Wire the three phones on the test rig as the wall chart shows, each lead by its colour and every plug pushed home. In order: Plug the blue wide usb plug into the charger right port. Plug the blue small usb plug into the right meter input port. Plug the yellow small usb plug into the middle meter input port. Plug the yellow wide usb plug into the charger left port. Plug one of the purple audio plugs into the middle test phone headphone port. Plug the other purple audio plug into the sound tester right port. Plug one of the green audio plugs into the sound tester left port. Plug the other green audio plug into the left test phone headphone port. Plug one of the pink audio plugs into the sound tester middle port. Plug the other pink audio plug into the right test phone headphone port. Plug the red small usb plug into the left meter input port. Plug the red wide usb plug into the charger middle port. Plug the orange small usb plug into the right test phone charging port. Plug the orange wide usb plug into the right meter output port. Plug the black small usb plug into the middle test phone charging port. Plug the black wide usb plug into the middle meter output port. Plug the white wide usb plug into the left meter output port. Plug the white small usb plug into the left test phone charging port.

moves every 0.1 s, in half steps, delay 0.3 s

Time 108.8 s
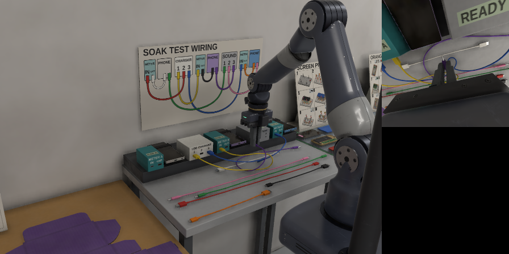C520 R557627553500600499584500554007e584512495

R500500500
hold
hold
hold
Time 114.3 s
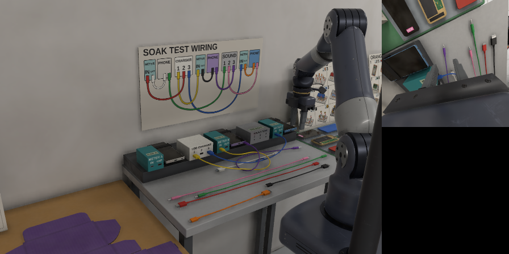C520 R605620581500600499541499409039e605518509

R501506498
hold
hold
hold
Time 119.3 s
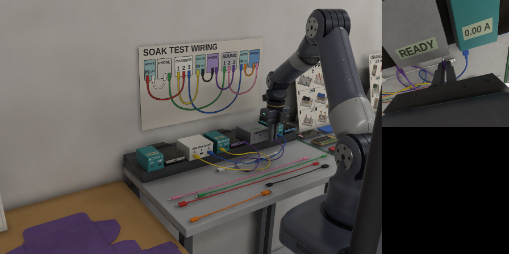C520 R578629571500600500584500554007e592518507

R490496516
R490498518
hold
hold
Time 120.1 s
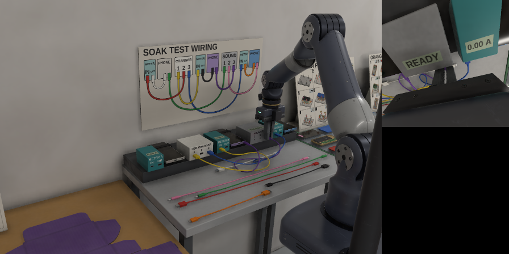C520 R576629575501600498584500554007e590521510

hold
hold
R501496498502498501514
R501496498502498501506
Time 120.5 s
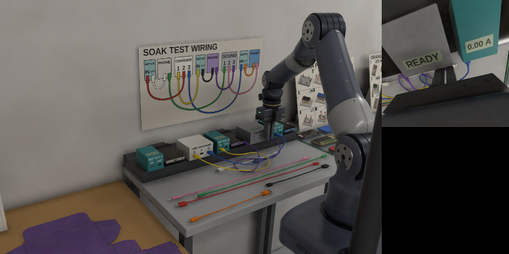C520 R576630575501600500584500554007e590521510

R501498498500500500500
hold
R503494497
R503482497
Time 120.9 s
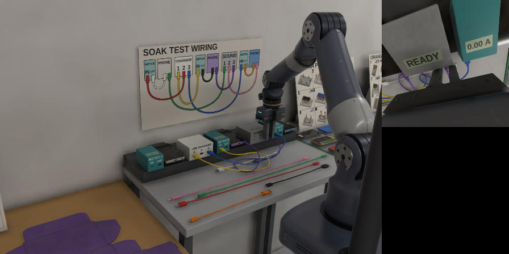C520 R575629575500600500584500555015e591520509

R511464493500508500526
R525446488500520500500
R548448485500536500500
R565472482500554500500
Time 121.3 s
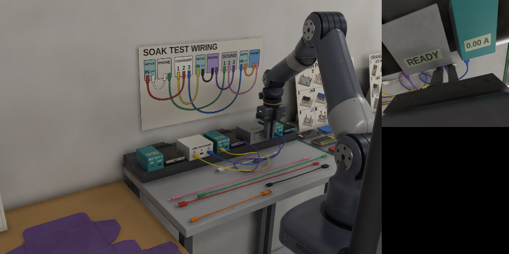C520 R576628575500600500584500554013e591520508

R575490484500566500500
R580496483500570500500
R580496483500568500500
R578498482500568500500
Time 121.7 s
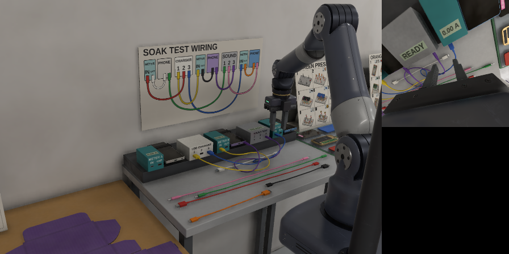C520 R585619572500600500595500530039e596514502

R578496482500568500500
R580498483500568500500
R580498483500568500500
R578502482498568499500
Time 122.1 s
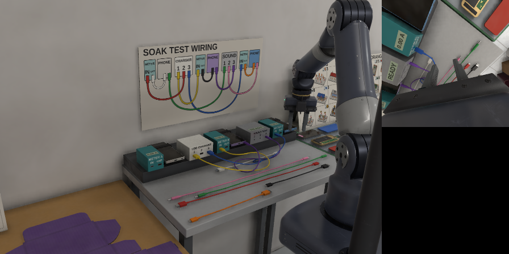C520 R602618568500600500597500478039e604512499

R569514484498562499500
R557532488500550500500
R537536492501532498500
R516530495501514498500
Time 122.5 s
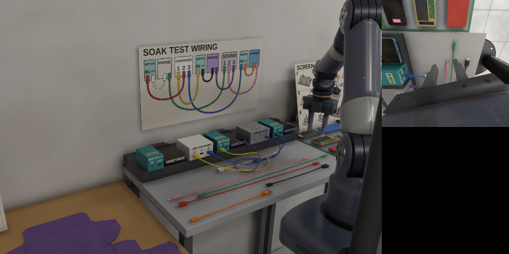C520 R620618565500600500573500432039e611511497

R505520498500504500500
R501510498
R500504500
hold
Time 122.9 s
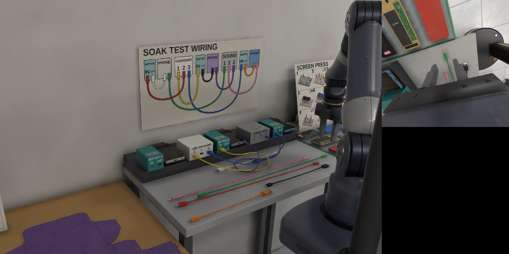C520 R628625563500600500553500415039e615513500

hold
hold
R495504496500500500476
R490514492
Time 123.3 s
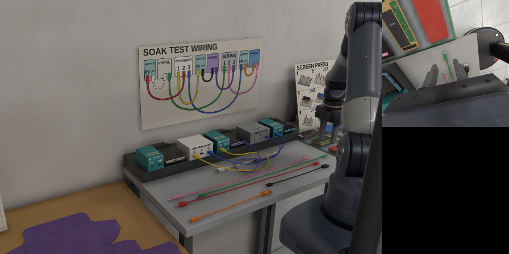C520 R628627563500600500552500415039e615513500

R490532492
R495548496
R499550497
R499544497
R498536499
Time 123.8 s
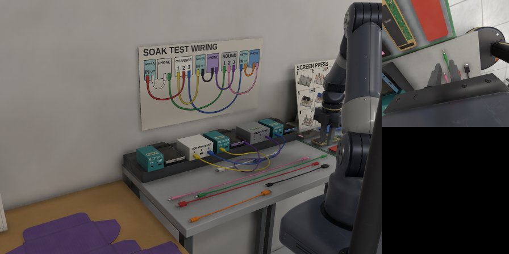C520 R627630562500600500552500415017e615514502

R500528500
R501516498
R501508498
R500504500
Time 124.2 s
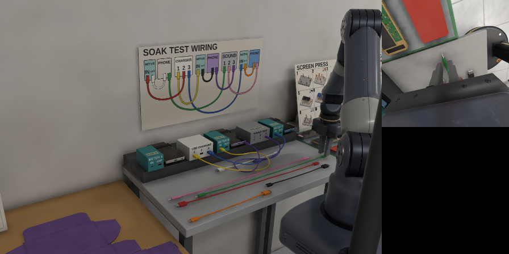C520 R627640562500600500552500415015e616519508

R500502500500500500484
R500502500
hold
hold
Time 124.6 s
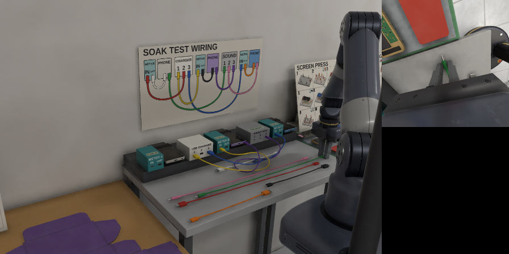C520 R627643562500600500552500415016e616520509

hold
hold
R496490501500496500500
R491472501500492500500
R484442503500480500500
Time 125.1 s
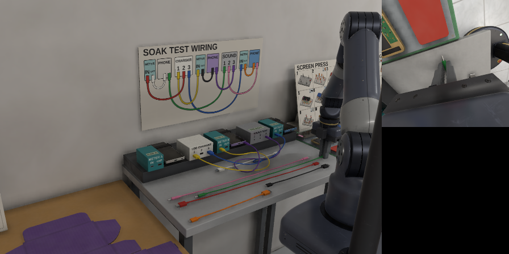C520 R627643562500600499552500415008e616520509

R477420505500466500500
R468422506500448500500
R460438505500434500500
R458458507500428500500
